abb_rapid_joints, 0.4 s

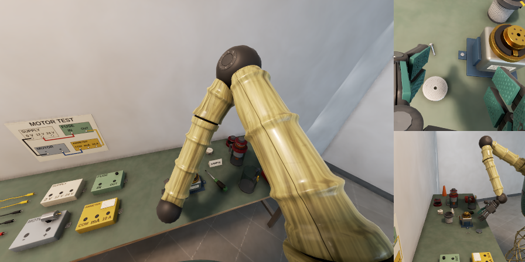R joints 123 -6 44 136 46 68 154, 530 81 984, 69 3 -72, 4 -100 0, 82. Torso joints 750. Base. Camera 138 -5 1618, 83 -5 -55, -6 -100 0
MoveAbsJ [123.2,-6.4,43.5,135.7,46.0,68.4,153.9], vmax, fine, tool0;
g_MoveTo 82.2;
Set_torso [750.4];
Set_base [0.0,0.0,0.0];

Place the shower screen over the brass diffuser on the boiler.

MoveAbsJ [117.0,-9.7,40.5,137.0,32.2,73.7,154.6], vmax, fine, tool0;
Set_base [-0.2,0.0,0.0];
